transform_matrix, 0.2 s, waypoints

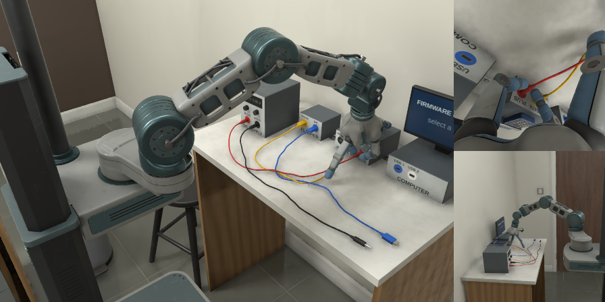R 642 -242 47, 27 17 -95, -5 99 16, 13, tips 0 -15 156, 123 0 138, 0 17 158, -125 0 137. Base. Camera -217 -859 701, 47 71 -53, 81 -58 -5
matrix: -0.960 -0.048 0.275 0.642 -0.001 0.986 0.168 -0.242 -0.279 0.161 -0.947 0.047; gripper: 0.013; thumb: 0.000 -0.015 0.156; index: 0.123 0.000 0.138; middle: 0.000 0.017 0.158; ring: -0.125 0.000 0.137
base: 0.000 0.000 0.000

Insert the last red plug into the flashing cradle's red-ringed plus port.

matrix: -0.960 -0.048 0.275 0.640 -0.001 0.986 0.168 -0.243 -0.279 0.161 -0.947 0.053; gripper: 0.022; thumb: 0.000 -0.021 0.157; index: 0.124 0.000 0.138; middle: 0.000 0.021 0.157
